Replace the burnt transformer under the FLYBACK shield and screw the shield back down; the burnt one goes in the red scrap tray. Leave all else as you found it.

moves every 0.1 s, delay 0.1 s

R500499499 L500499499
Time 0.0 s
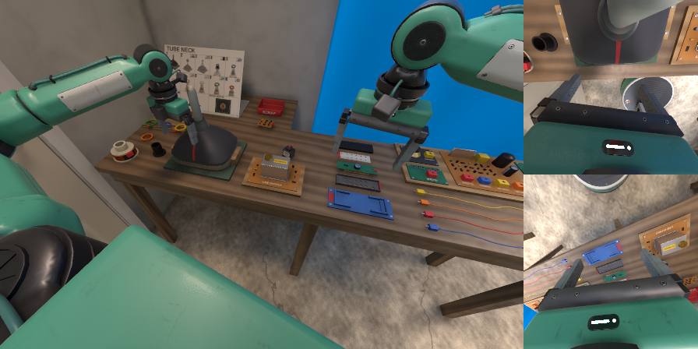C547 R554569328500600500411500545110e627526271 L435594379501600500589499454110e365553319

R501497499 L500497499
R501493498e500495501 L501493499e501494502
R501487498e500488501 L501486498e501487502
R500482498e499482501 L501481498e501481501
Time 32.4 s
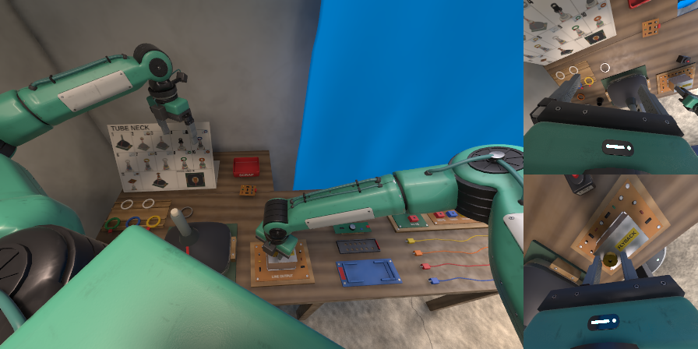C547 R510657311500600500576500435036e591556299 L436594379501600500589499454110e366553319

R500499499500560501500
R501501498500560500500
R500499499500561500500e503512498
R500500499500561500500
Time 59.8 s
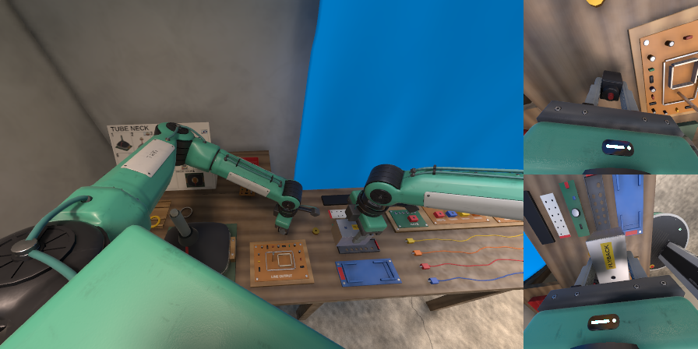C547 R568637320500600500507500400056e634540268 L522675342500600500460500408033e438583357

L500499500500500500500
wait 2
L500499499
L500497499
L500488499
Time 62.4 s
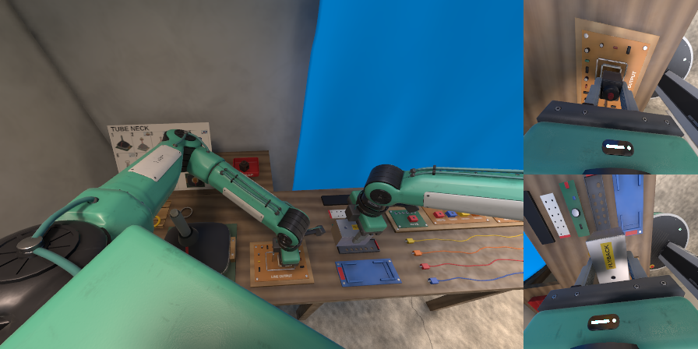C547 R568637320500600500507500400056e634540269 L519667311500600500506500400033e442588356

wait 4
L500500500
L501501500
L501502500
L500501500
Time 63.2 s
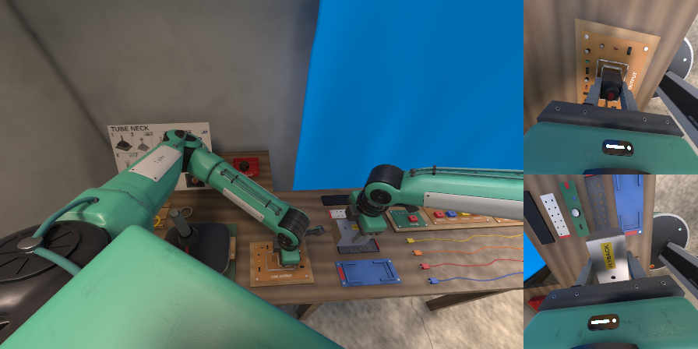C547 R568637320500600500507500400056e634540269 L520667311500600500506500400033e442588356

L499501499
L499502499e502498501
L500503499
L500503499
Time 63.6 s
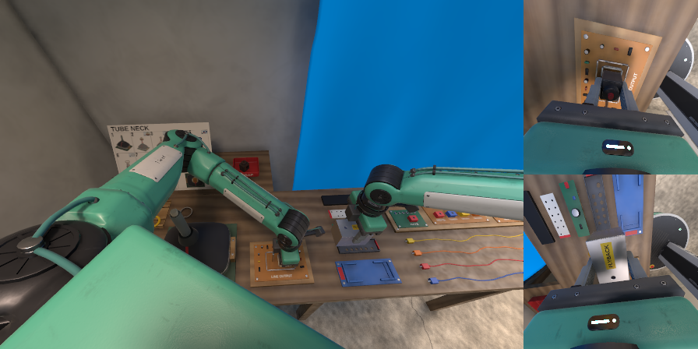C547 R568637320500600500507500400056e634540269 L520669312500600500506500400033e442588356

L500504499
L499504499
L499504499
L499504499
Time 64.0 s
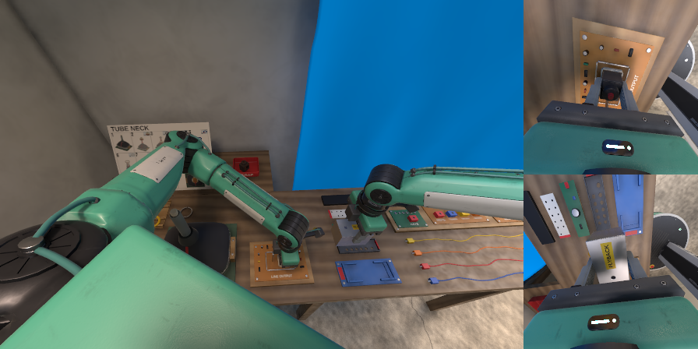C547 R568637320500600500507500400056e634540269 L520671312500600500506500400033e443589356

L500503499
hold
L500499499
hold
hold
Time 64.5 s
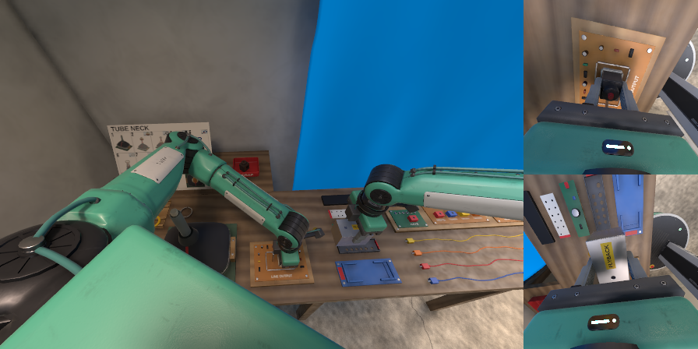C547 R568637320500600500507500400056e634540269 L520671312500600500505500400033e443589355

hold
hold
hold
L499499499500500500518
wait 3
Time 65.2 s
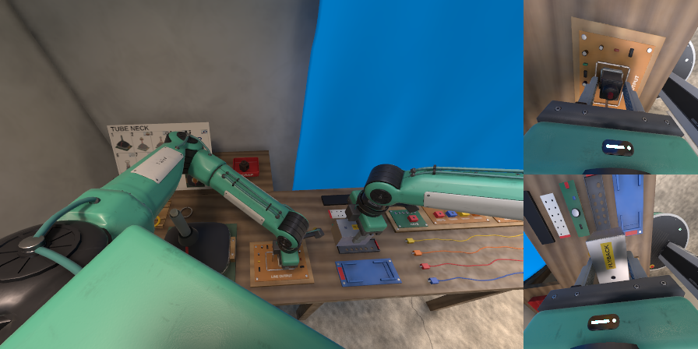C547 R568637320500600500507500400056e633540269 L520671311500600500505500400051e443589355

hold
L500493500
L500482499
L500470499
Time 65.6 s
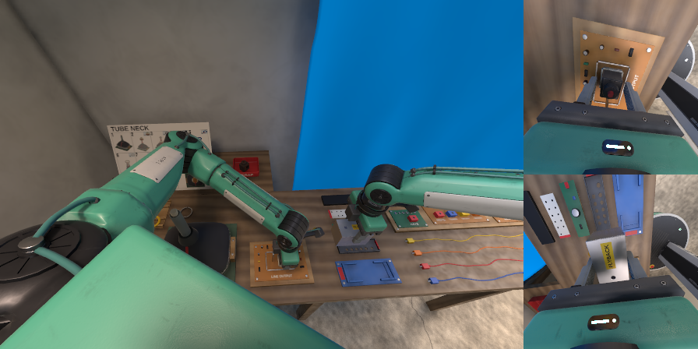C547 R568637320500600500507500400056e633540269 L520669312500600500506500400051e443589356

L499460500
L491457506
L477460514e470470505
R492499498 L464469523e453470501
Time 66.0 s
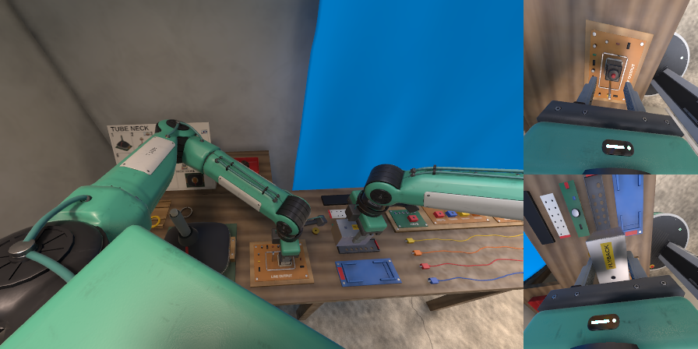C547 R567637320499600500507500400056e633540269 L517653314500600500505500400051e439581358

R481499496 L456479529
R467499494 L452486533
R455498493 L452488536
R445499491e468501531 L453488537
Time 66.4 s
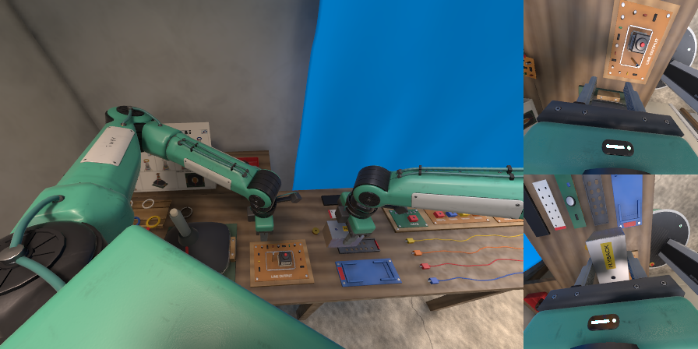C547 R558637319500600500506500400056e630541272 L499645326500600500505500400051e416570356

R440500490e461502534 L453487537
R439500490e458504533 L451487534
R441500490 L450487531500500501500
R447504490 L451487526
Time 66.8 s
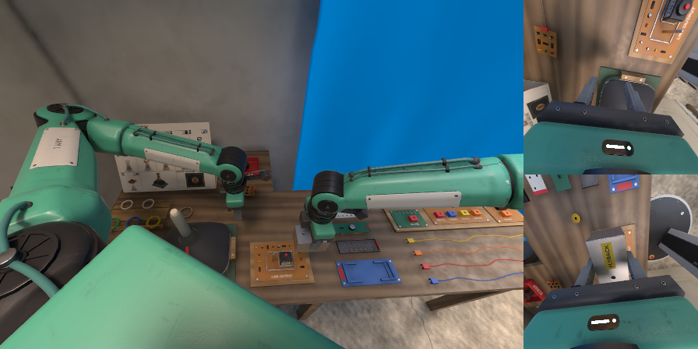C547 R533637315500600500507500400056e615541286 L479640342501600500505500400051e391563344

R454510491 L454488522
R469519493 L462491516
R486527496500500500500e482518510 L471493511
R497532499 L483495506
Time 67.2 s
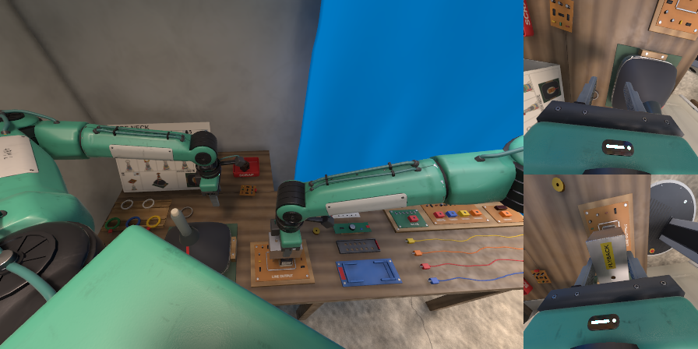C547 R517643312500600500507500400056e600547295 L461636351500600500505500400051e375559330

R501532499 L494497502500500500500
R501529499
R501523499
R500515499
